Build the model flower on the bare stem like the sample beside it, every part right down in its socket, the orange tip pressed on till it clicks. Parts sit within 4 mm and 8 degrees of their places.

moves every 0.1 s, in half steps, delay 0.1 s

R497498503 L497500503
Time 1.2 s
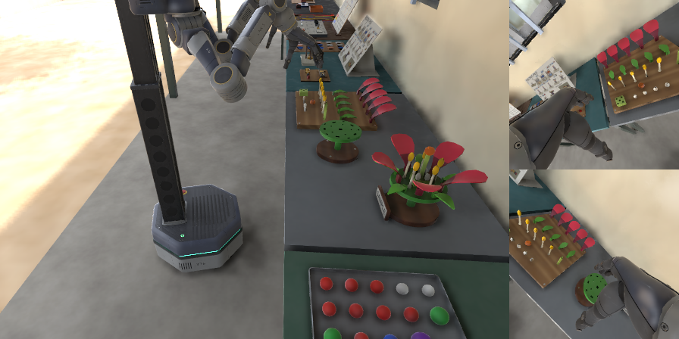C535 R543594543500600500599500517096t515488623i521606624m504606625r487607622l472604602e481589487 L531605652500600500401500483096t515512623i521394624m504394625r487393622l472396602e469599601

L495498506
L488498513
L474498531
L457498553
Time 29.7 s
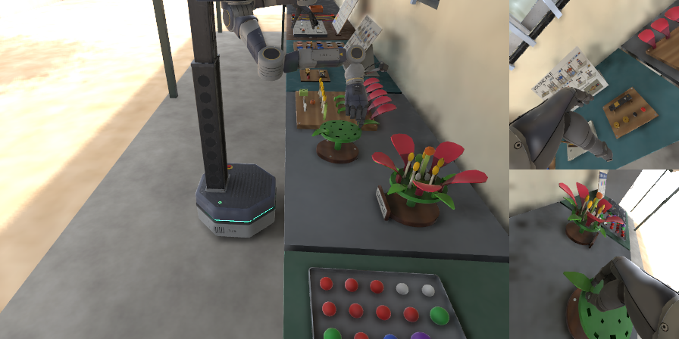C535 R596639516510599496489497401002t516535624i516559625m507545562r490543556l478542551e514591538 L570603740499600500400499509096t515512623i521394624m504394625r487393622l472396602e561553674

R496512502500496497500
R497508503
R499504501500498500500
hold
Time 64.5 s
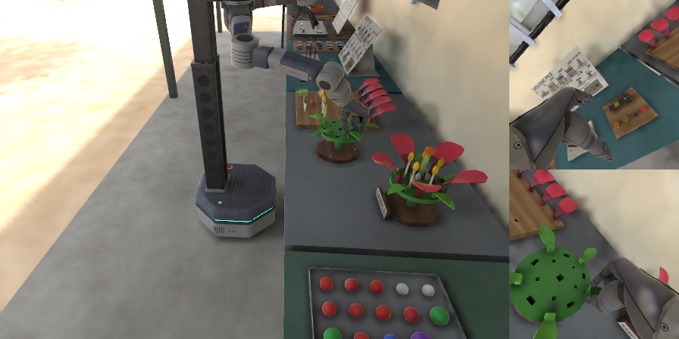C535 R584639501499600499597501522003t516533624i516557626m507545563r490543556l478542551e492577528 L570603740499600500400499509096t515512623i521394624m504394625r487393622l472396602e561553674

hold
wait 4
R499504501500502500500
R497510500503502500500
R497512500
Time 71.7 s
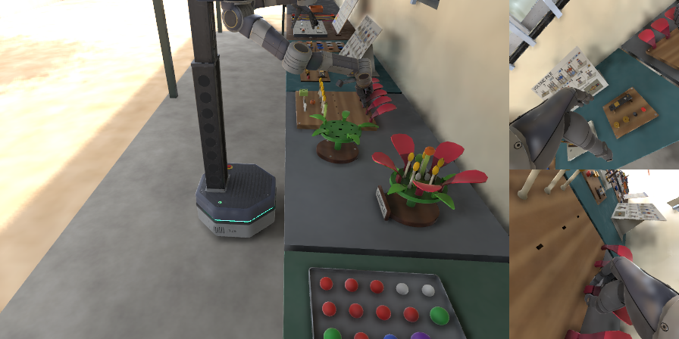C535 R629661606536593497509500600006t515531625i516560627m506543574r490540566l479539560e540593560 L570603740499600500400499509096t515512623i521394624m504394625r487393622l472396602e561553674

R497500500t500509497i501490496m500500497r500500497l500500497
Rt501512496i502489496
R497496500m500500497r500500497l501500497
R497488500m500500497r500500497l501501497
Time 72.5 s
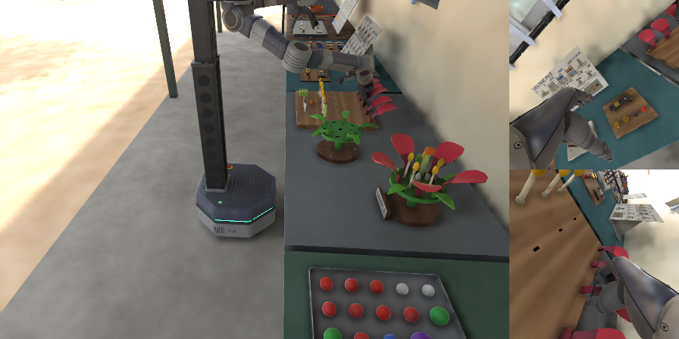C535 R629654606536593496509500600004t515532624i516558625m506544568r491540560l479540554e539589557 L570603740499600500400499509096t515512623i521394624m504394625r487393622l472396602e561553674

R479408455500508497500m500500497r499501498l500501498e474450449
R468408426500514497500e452454437
R457414403500518497500e432460432
R452434387500522497500m500501498r500501499l500501499e423470436
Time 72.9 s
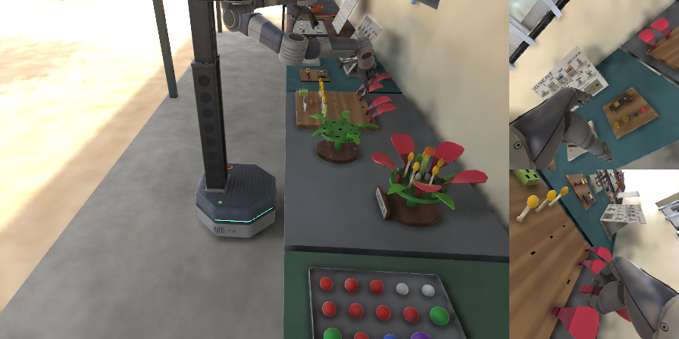C535 R624634593537592493517500599004t515533623i516558625m506544565r490541557l479540552e529579543 L570603740499600500400499509096t515512623i521394624m504394625r487393622l472396602e561553674

R450458383498522496500e419482446
R450480383498522496500e422494458
R452494384498522496500r500502499e427502467
R451500386498522496500e428506474
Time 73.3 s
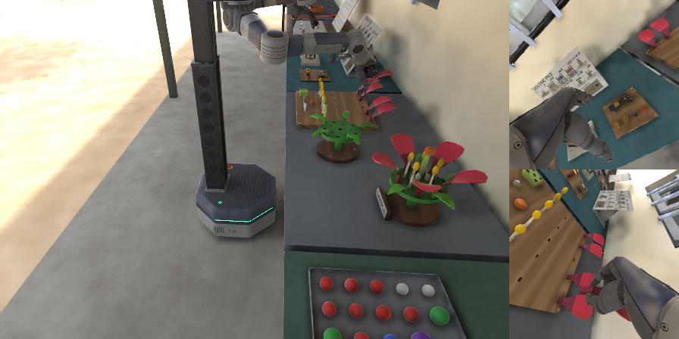C535 R615626570539591487531500595004t515533623i516558625m506545563r490541556l478541551e515576534 L570603740500600500400500509096t515512623i521394624m504394625r487393622l472396602e561553674

R451500386497522497500e433508481
R452498384497522497500e439508487
R452498384497522497500e442502489
R451500386497522497500e446504493
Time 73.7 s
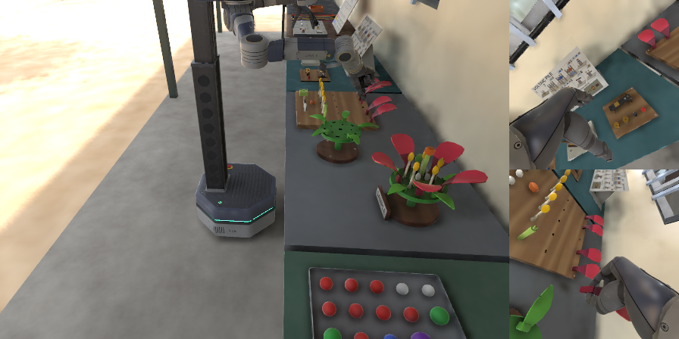C535 R603626541538590478549500587004t515533623i516558625m506545563r490543556l478541551e495578528 L570603740499600500400499509096t515512623i521394624m504394625r487393622l472396602e561553674

R452500387497522497500e453506497
R455508393497522497500e465510500
R460520405497520497500e475514501
R472534433497514497500e486518503
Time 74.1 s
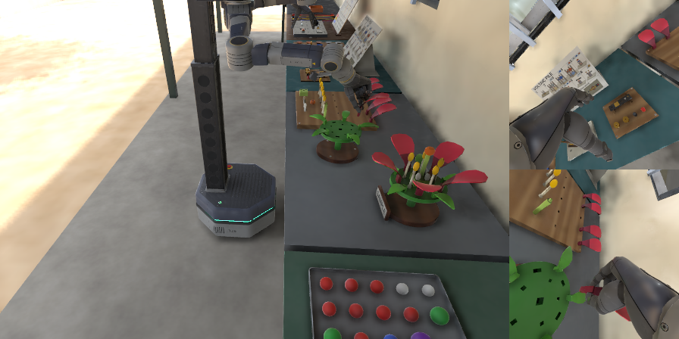C535 R593628516536589471562500578004t515533623i516558625m506545563r490543556l478541551e486580528 L570603740499600500400500509096t515512623i521394624m504394625r487393622l472396602e561553674

R483542462499508499500
R491534483
R496518496
R499506504
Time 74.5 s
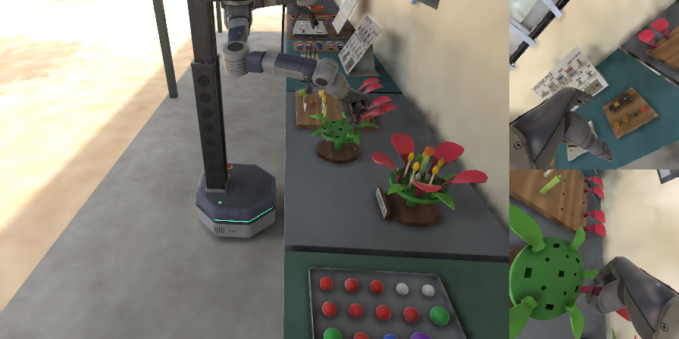C535 R590635507535588469566500575004t515533623i516558625m506545563r490543556l478541551e486584529 L570603740499600500400499509096t515512623i521394624m504394625r487393622l472396602e561553674

hold
hold
hold
hold
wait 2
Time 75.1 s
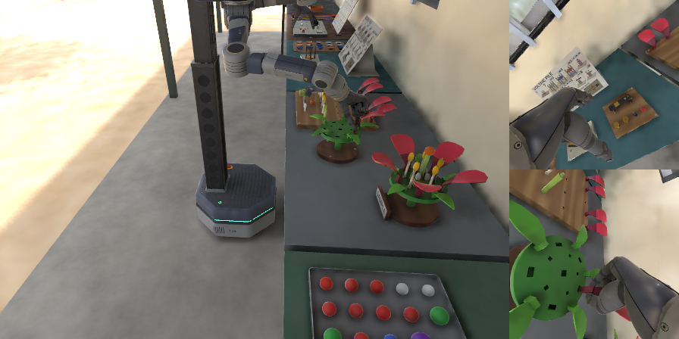C535 R590637508535588468566500575004t515533623i516558625m506545563r490543556l478541551e486585529 L570603740499600500400499509096t515512623i521394624m504394625r487393622l472396602e561553674

R499496504
hold
hold
Rt502509498
hold
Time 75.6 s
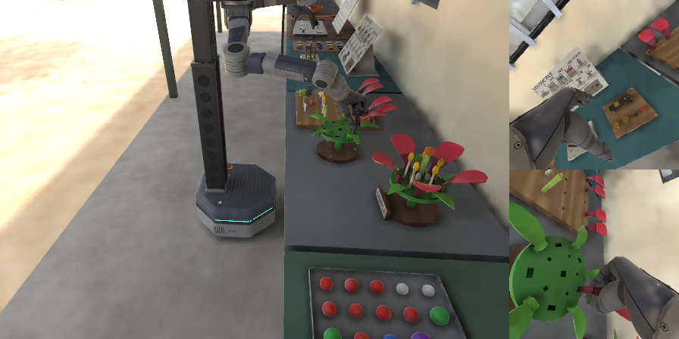C535 R591636508535588468566500575004t515533623i516558625m506545563r490543556l478541551e486584529 L570603740499600500400499509096t515512623i521394624m504394625r487393622l472396602e561553674

hold
hold
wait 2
R496500502
R496502502
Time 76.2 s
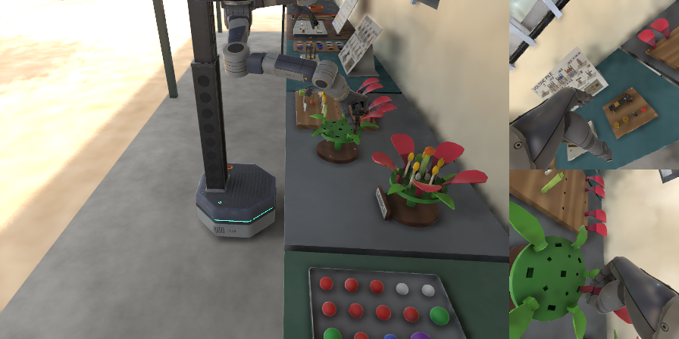C535 R591636508535588468566500575004t516533624i516558625m506545563r490543556l478541551e486584529 L570603740499600500400499509096t515512623i521394624m504394625r487393622l472396602e561553674

R499504501
R501506501
R501506501500496500500
R499506501499494501500
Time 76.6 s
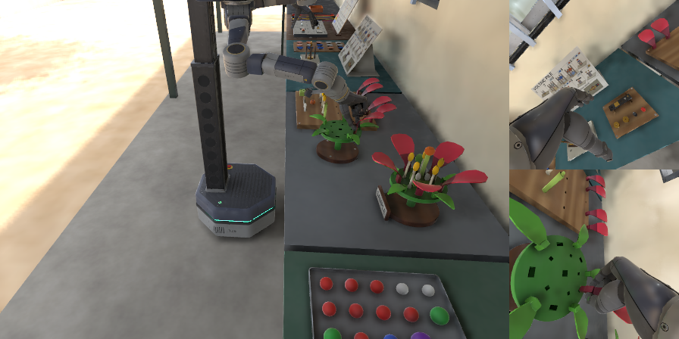C535 R591638508535588468566500575004t516533624i516558625m506545563r490543556l478541551e486585529 L570603740499600500400499509096t515512623i521394624m504394625r487393622l472396602e561553674

hold
R497500503500498500500
hold
hold
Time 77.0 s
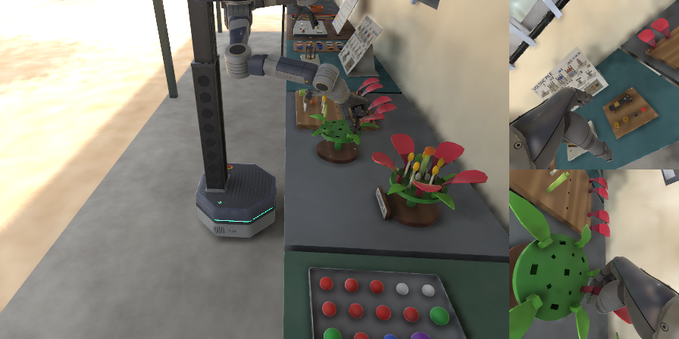C535 R591639508536588469564501577004t516533624i516558625m506545563r490543556l478541551e487586530 L570603740499600500400499509096t515512623i521394624m504394625r487393622l472396602e561553674

hold
hold
hold
R497504503
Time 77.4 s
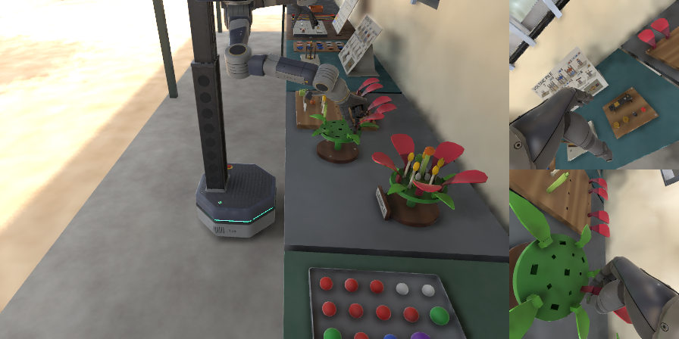C535 R591639508536588469564501577004t516533624i516558625m506545563r490543556l478541551e487586530 L570603740499600500400499509096t515512623i521394624m504394625r487393622l472396602e561553674

R497510503499500501500
R497510500
R499508501
hold
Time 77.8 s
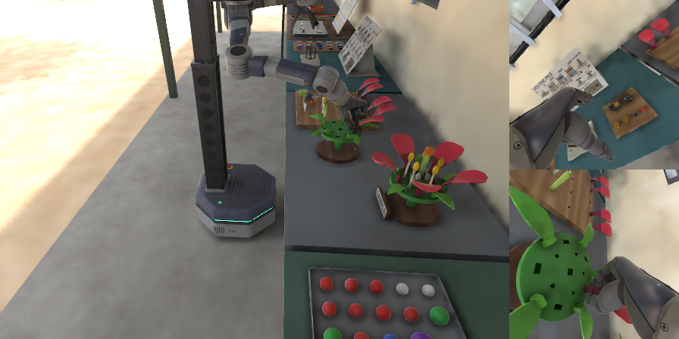C535 R591641507535588469564502577004t516533624i516558625m506545563r490543556l478541551e488587530 L570603740499600500400499509096t515512623i521394624m504394625r487393622l472396602e561553674

hold
hold
R497498503501500501500
hold
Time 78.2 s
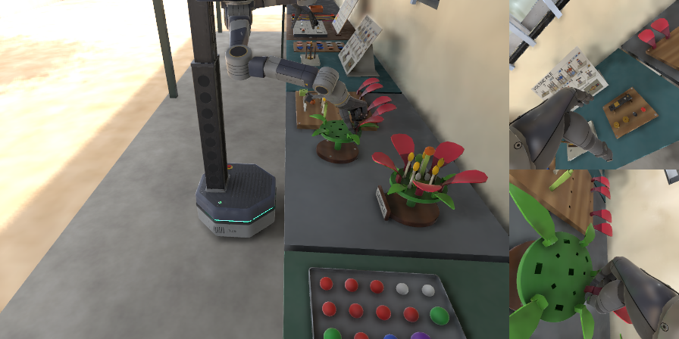C535 R591642508535588469564502577004t516533624i516558625m506545563r490543556l478541551e488587530 L570603740499600500400499509096t515512623i521394624m504394625r487393622l472396602e561553674

hold
Rt500510497
hold
hold
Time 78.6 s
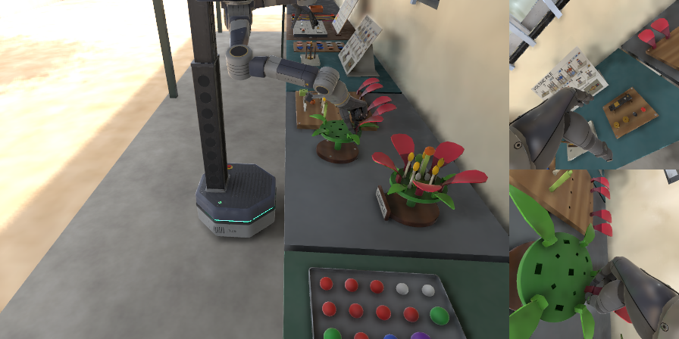C535 R591642508535589470564501577004t516533624i516558625m506545563r490543556l478541551e488587530 L570603740499600500400499509096t515512623i521394624m504394625r487393622l472396602e561553674

R497496503t501505499i501495499
Rt501500500i500499500
Rt501498500i500501500
R499496501t500497500i499502500
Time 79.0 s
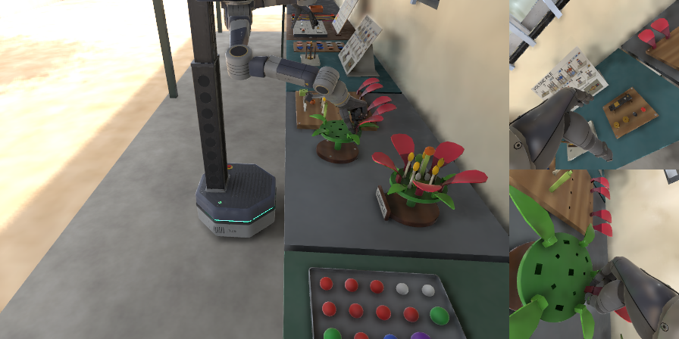C535 R590641508534589470564501577006t516531624i516559625m506545563r490543556l478541551e488587530 L570603740499600500400499509096t515512623i521394624m504394625r487393622l472396602e561553674

R499488501t500497500i500504500
R497476503t500495500i500506500m500500502r500499502l500499501
R499458507t499497500i499506500m500497504r500497503l500498505e498476493
R502448513500498500500i499504500m500499507r500499505l500499504e500468492
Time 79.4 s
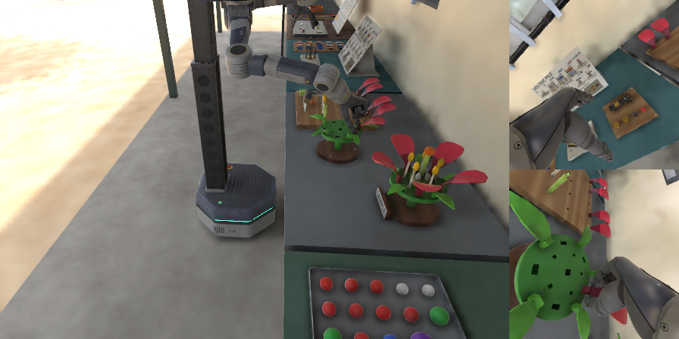C535 R591638508535589470564502577012t516527624i516564625m506544564r490542557l478541551e488586530 L570603740499600500400499509096t515512623i521394624m504394625r487393622l472396602e561553674

R510460536500494500500t499499500m500500504r500499503e505478494
R519480564500490500500i500501500m500500503r500500502l501500502e510492498
R530492591501486501500m500500502r500500502e520494499
R535496609503484503500m500500502r500500502e530494500
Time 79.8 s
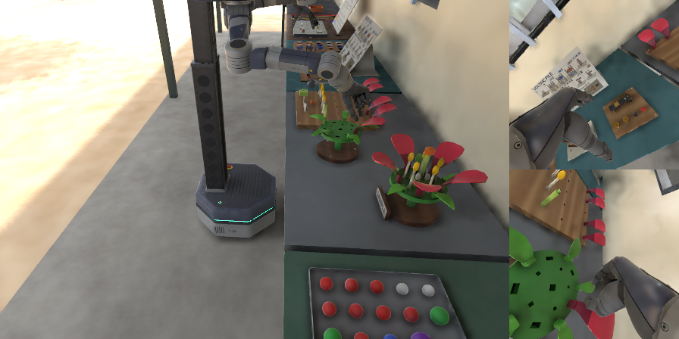C535 R594631518536589472560502580015t515526624i515568626m507543569r490541561l478540556e488581528 L570603740499600500400500509096t515512623i521394624m504394625r487393622l472396602e561553674

R540498619503484503500m500500502r500500502l500500502e538496503
R538498620501482501500m500500502r500500502e547498505
R537498619501482501500m500500502r500500502l500500502e551494507
R537498619501482501500m500500502r500500502e558496511
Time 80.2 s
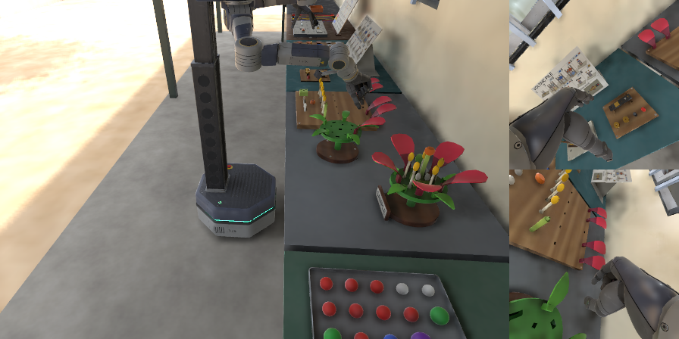C535 R603631543537590478548501587015t515526624i515568626m507543572r490541564l478540558e495580529 L570603740499600500400499509096t515512623i521394624m504394625r487393622l472396602e561553674

R540496619501482501500m500501502e566494515
R540496619503482503500r500499501l501500501e571494520
R537498619503482503500r500499501e575496526
R537498619501482501500e575498531
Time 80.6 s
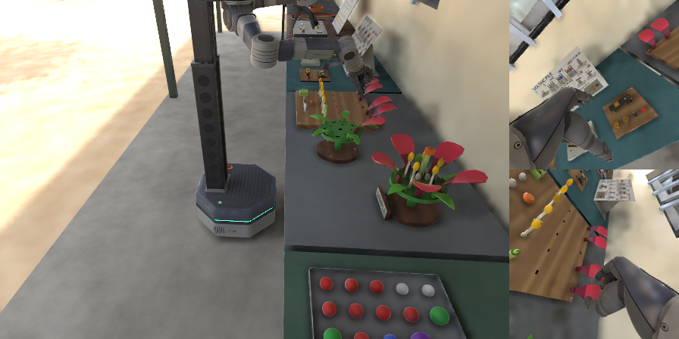C535 R611631569538591484536501593015t515526624i515568626m507543574r490540565l479539559e509578532 L570603740499600500400499509096t515512623i521394624m504394625r487393622l472396602e561553674

R538498617501484501500e581496540
R538498617501484501500e584498548
R538506617500482503500e581504556
R538518617500482503500e580512566
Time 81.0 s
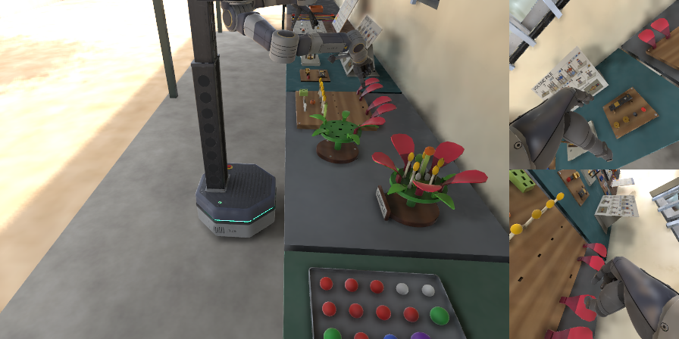C535 R620632595538592490524501597015t515526624i515568626m507543574r490540566l479540560e526577540 L570603740499600500400499509096t515512623i521394624m504394625r487393622l472396602e561553674

R538542615501482501500e572524575
R535564609501484501500e565538585
R526580584501488501500e550544579
R516586559501492501500
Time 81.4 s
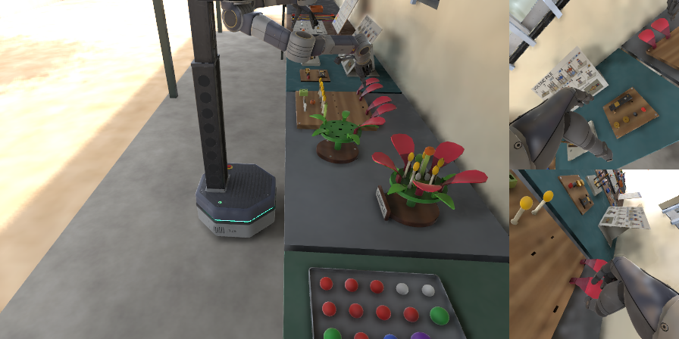C535 R629645621536593496510501599015t515526624i515568626m507543574r490540566l479540560e544584560 L570603740499600500400499509096t515512623i521394624m504394625r487393622l472396602e561553674

R507578528
R500566508
R499542499500500497500
R497520500
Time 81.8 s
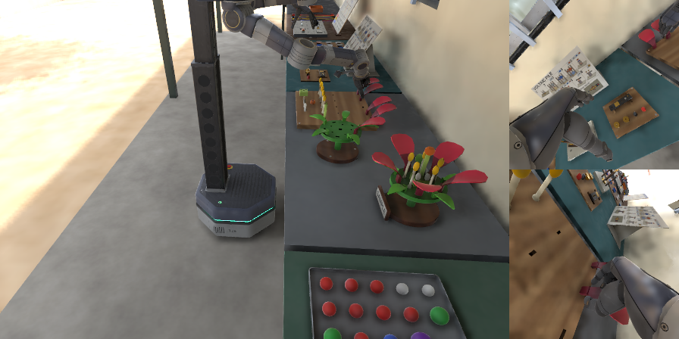C535 R630659625536593496509500600015t515526624i515568626m507543574r490540566l479540560e545591567 L570603740499600500400499509096t515512623i521394624m504394625r487393622l472396602e561553674

R497506500
hold
hold
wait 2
R497498497
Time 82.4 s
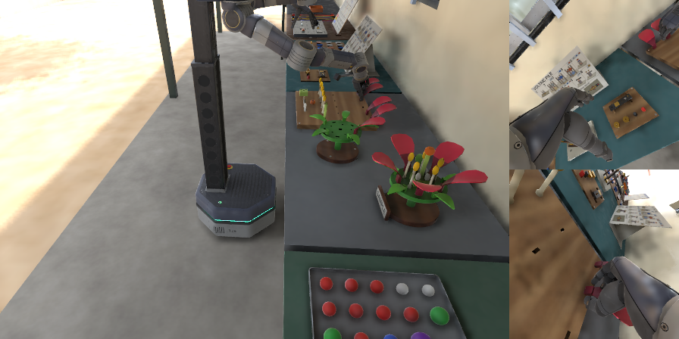C535 R630661625537593497509500600015t515526624i515568626m507543574r490540566l479540560e545593568 L570603740499600500400499509096t515512623i521394624m504394625r487393622l472396602e561553674

hold
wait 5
Rt500504500i500495500
R496500502
Ri500494500
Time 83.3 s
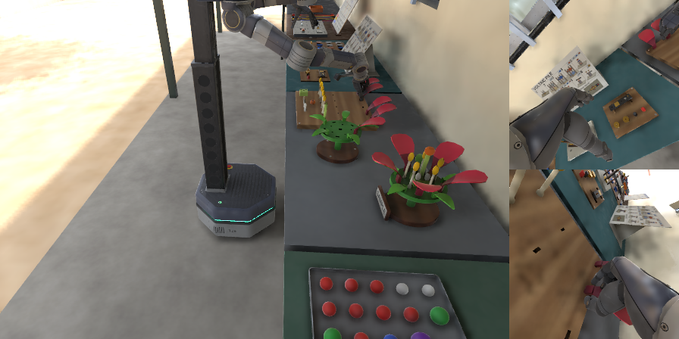C535 R630661625537593497509500600014t515527624i515567626m507543574r490540566l479540560e545593568 L570603740499600500400499509096t515512623i521394624m504394625r487393622l472396602e561553674

R497500500t500503500i501494500
Rt500503500i501494500
Rt500503500i500499499
Rt500502500i500496499
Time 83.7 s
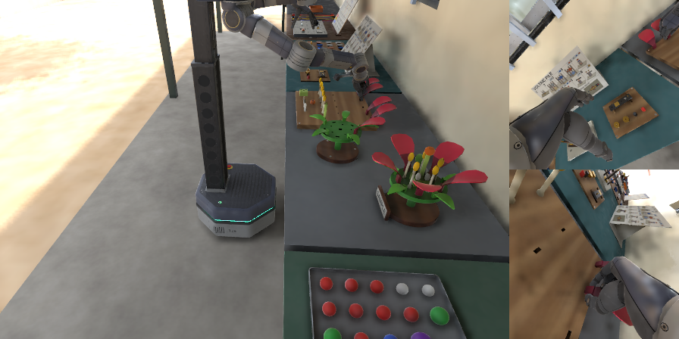C535 R630661625537593497509500600007t515530624i516561626m507544574r490540566l479540560e545594568 L570603740499600500400499509096t515512623i521394624m504394625r487393622l472396602e561553674

Rt500506498i501492497m500500498r500501498l500500499
Rt501510497i502487496m500500497r500500497l500500497
R497496500m500500497
R497490500t501510497m500500497r500500497l501500497
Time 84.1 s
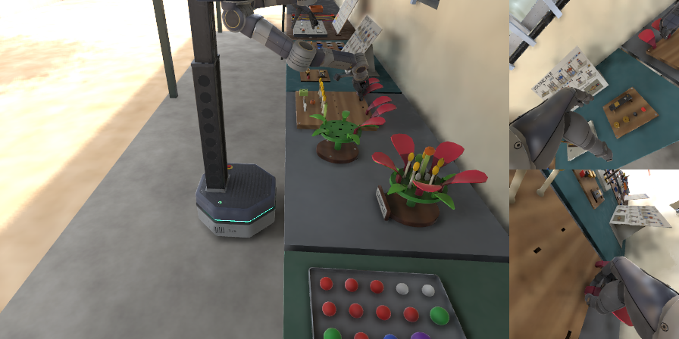C535 R630661625537593497509500600005t515531624i516559625m507544571r490540563l479540557e545594568 L570603740499600500400499509096t515512623i521394624m504394625r487393622l472396602e561553674

R497476500m500500497r500500497
R496450499m500500497r500500497l500500498e507470487
R494426495500502500500t501510497m500500497r500500497l500500498e503456476
R488414478500510500500e493450458
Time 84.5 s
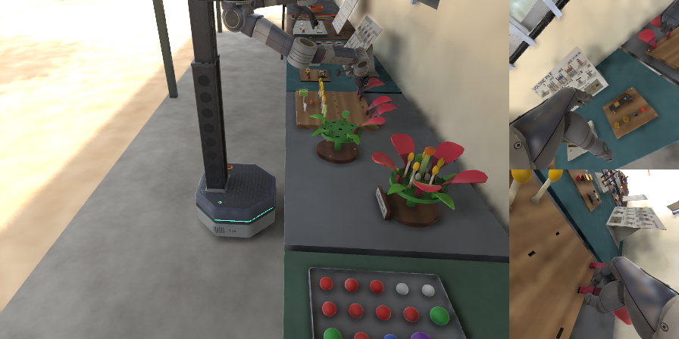C535 R630653625537593496509500600005t515532624i516558625m507544568r491540560l479540555e545590566 L570603740499600500400499509096t515512623i521394624m504394625r487393622l472396602e561553674

R477410457500520500500m500500497r500501497l500501498e477446440
R463408428500532497500e455436420
R451414406500544497500m500500497r499501498l500501498e433428410
R445436392500550497500e425428419
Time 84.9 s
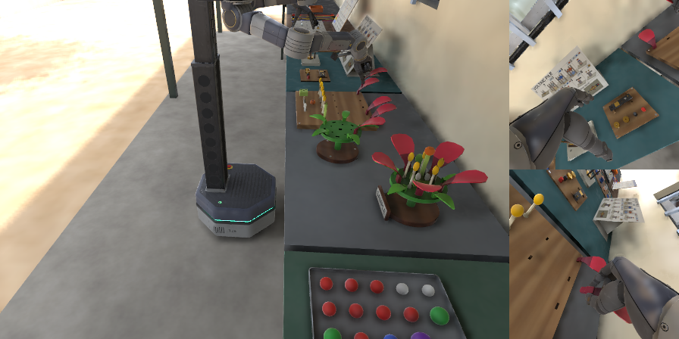C535 R625634613537592489527501596004t515532624i516558625m507544565r491541557l479541552e539578552 L570603740499600500400499509096t515512623i521394624m504394625r487393622l472396602e561553674

R444458390500552497500e423430433
R444478390499552499500m500501499r500502499l500501499
R445492389499552499500
R448500389499554499500
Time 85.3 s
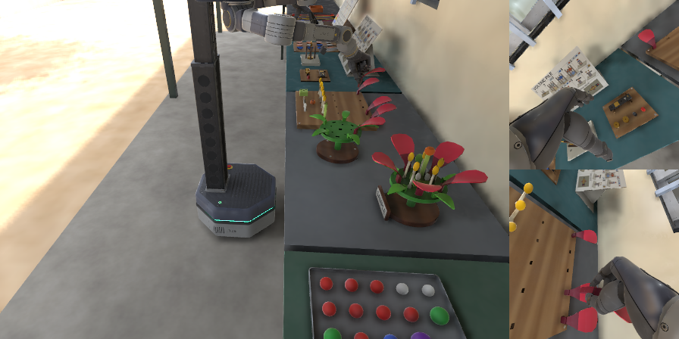C535 R613626587532591475562500579004t516532624i516558625m507545563r490542556l478542551e522562536 L570603740499600500400499509096t515512623i521394624m504394625r487393622l472396602e561553674

R448500389499554499500e430480473
R445498389499552499500e433492478
R446498387496552499500e433500481
R446500387496554499500e443506488
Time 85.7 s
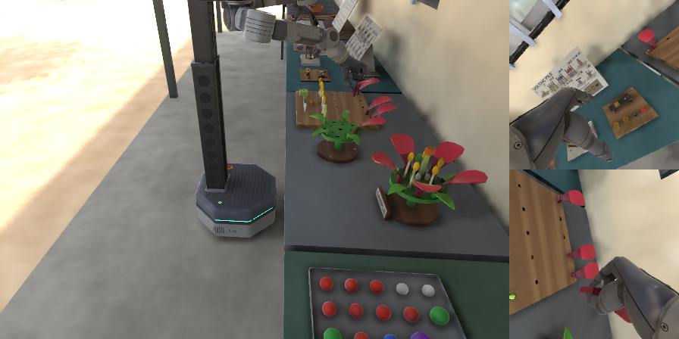C535 R601626562521591463588500548004t516532624i516558625m507545563r490543556l478542551e505558529 L570603740499600500400500509096t515512623i521394624m504394625r487393622l472396602e561553674

R448500389497554500500e444506489
R448498389497552500500e452504493
R448498386494552500500e457506496
R448498386494552500500e469506498
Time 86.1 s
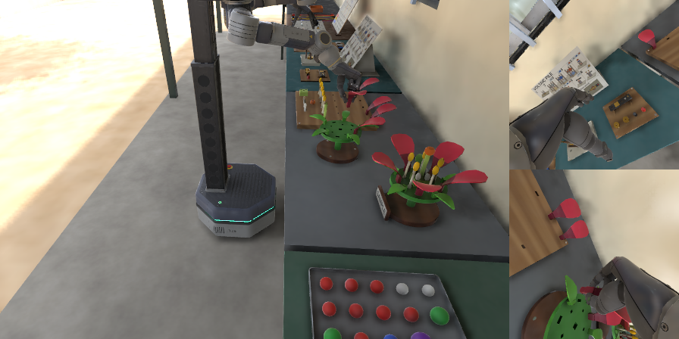C535 R589627536504590456599500510004t516532623i516558625m507545563r490543556l478542551e491559527 L570603740499600500400499509096t515512623i521394624m504394625r487393622l472396602e561553674

R449498387496552502500e472504498
R452510393496550502500e484510499
R457522405497544500500e490516499
R469532433497532500500
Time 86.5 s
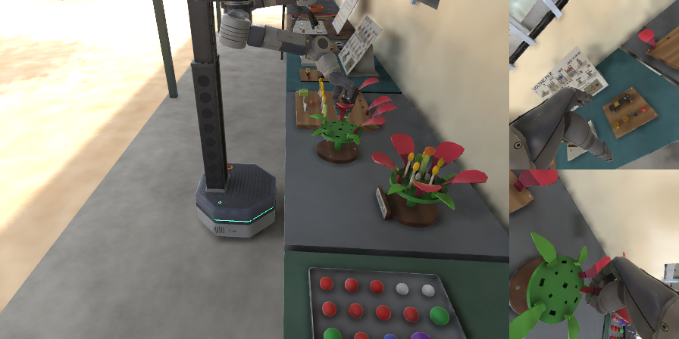C535 R577629509485589456595500469004t516532623i516558625m507545563r490543556l478542551e484562526 L570603740499600500400500509096t515512623i521394624m504394625r487393622l472396602e561553674

R480542463497518500500
R491534486497508500500
R496518499
R499506504
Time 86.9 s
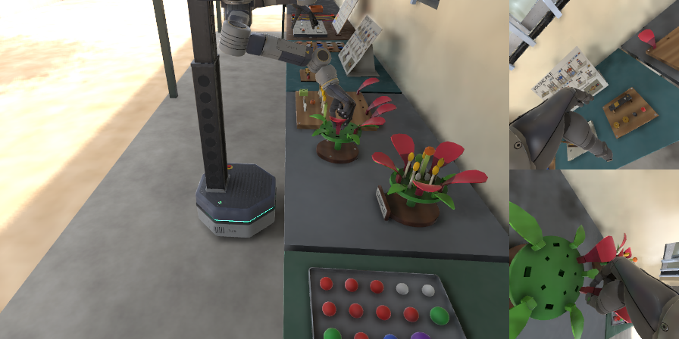C535 R574636503481588456592500460004t516532623i516558625m507545563r490543556l478542551e484566526 L570603740499600500400499509096t515512623i521394624m504394625r487393622l472396602e561553674

hold
hold
hold
hold
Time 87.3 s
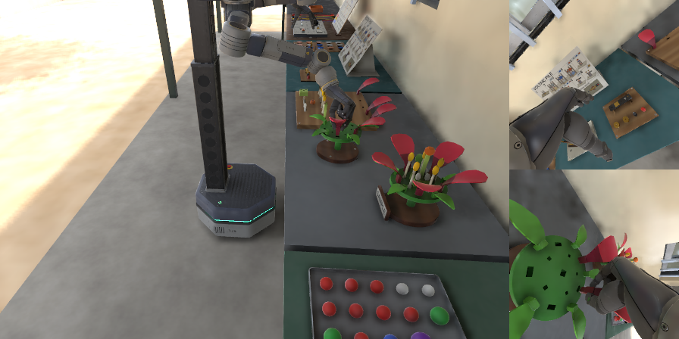C535 R574636504481588456592500460004t516532623i516558625m507545563r490543556l478542551e485567526 L570603740499600500400499509096t515512623i521394624m504394625r487393622l472396602e561553674

hold
R499498504
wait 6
R499500504
R500502506
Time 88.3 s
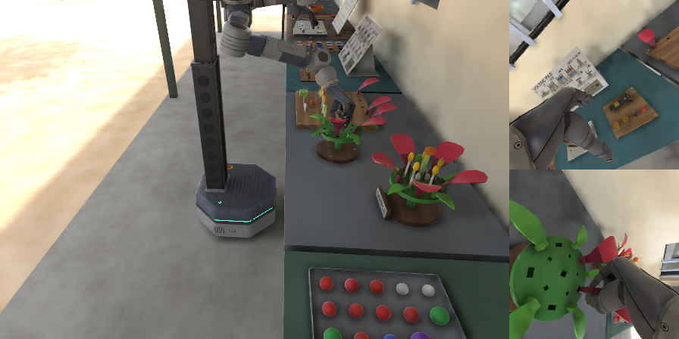C535 R574636504481588456592500460004t516532623i516558625m507545563r490543556l478542551e485567526 L570603740499600500400499509096t515512623i521394624m504394625r487393622l472396602e561553674

R502504504
R500506500
R497506500
R497506503500498500500
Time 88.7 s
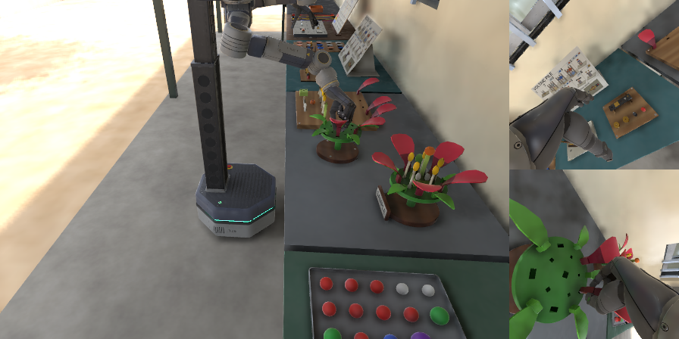C535 R575638504481588456592500460004t516532623i516558625m507545563r490543556l478542551e485568527 L570603740499600500400499509096t515512623i521394624m504394625r487393622l472396602e561553674

hold
hold
hold
hold
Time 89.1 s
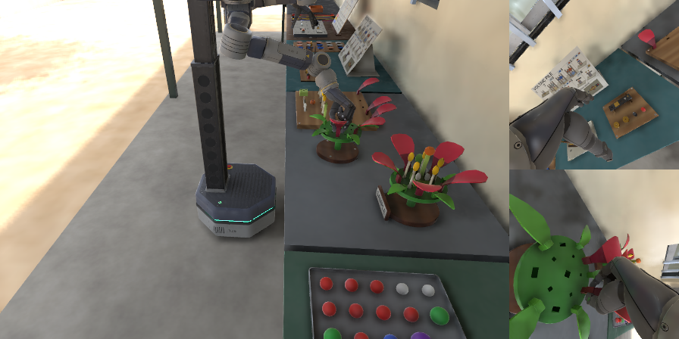C535 R575639504482588456592500461004t516532623i516558625m507545563r490543556l478542551e485569527 L570603740499600500400499509096t515512623i521394624m504394625r487393622l472396602e561553674

hold
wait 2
R497504503
R496510502503500497500
R497512500
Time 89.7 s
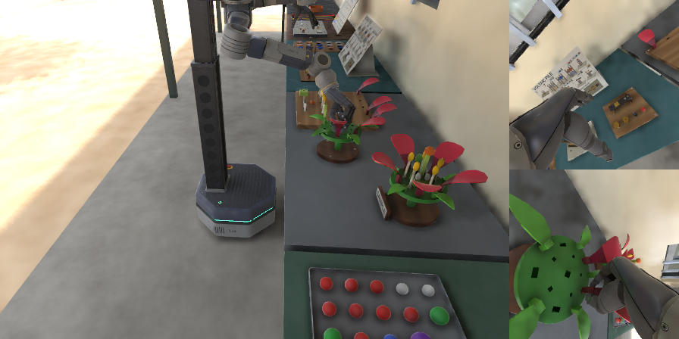C535 R575639504482588456592500461004t516532623i516558625m507545563r490543556l478542551e485569527 L570603740499600500400499509096t515512623i521394624m504394625r487393622l472396602e561553674

R499508501
R499502501501500499500
Re503498500
R497498503
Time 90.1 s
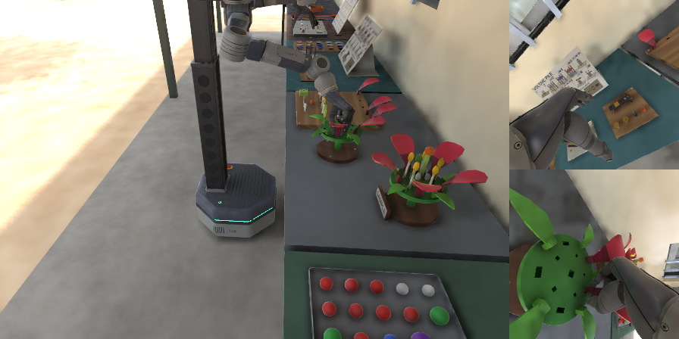C535 R575642504483589458592499461004t516532623i516558625m507545563r490543556l478542551e484571527 L570603740499600500400499509096t515512623i521394624m504394625r487393622l472396602e561553674

hold
hold
hold
hold
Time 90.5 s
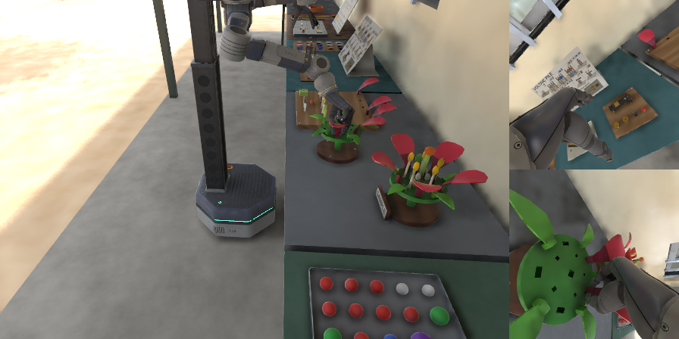C535 R575642504483589458592499461004t515532623i516558625m507545563r490543556l478542551e484571527 L570603740499600500400499509096t515512623i521394624m504394625r487393622l472396602e561553674

Rt501505499i501495499
R499496501t501500500i500499500
Rt500498500i500501500
R499496504t500497500i500503500
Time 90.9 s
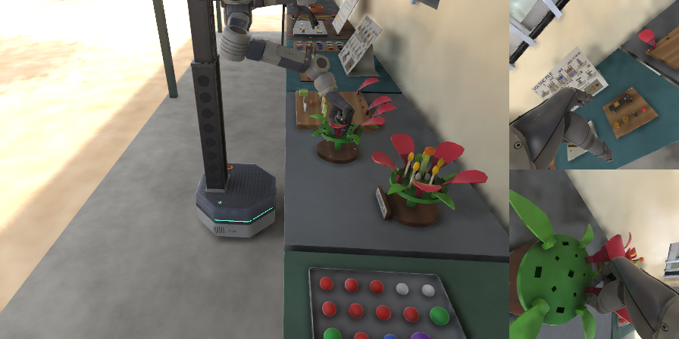C535 R575641504483589458592499461006t516531624i516559625m507545563r490543556l478542551e484571527 L570603740499600500400499509096t515512623i521394624m504394625r487393622l472396602e561553674

R502488510499496499500t500497500i500504500
R505476521500492500500t500496500i500507500m500500502r500499502l500499501
R514460546500484500500i499506500m500501504r500497503l501497503e503470497
R527448574501472499500m499500505r500498506l500499504e510464498
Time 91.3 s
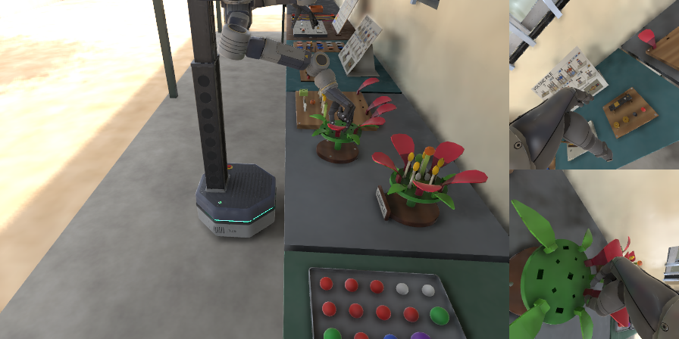C535 R576638507485589457594499465013t516527624i516564625m507545564r490542557l478541551e484569527 L570603740499600500400499509096t515512623i521394624m504394625r487393622l472396602e561553674

R536460599503464500500m499500506r500499504l500499503e515474498
R541478612503458500500i500501500m499498507r500500503l500501504e531484502
R542492616501456501500m500498505r500500502l501499504
R542496613501456501500m500499503r500500502l501499504
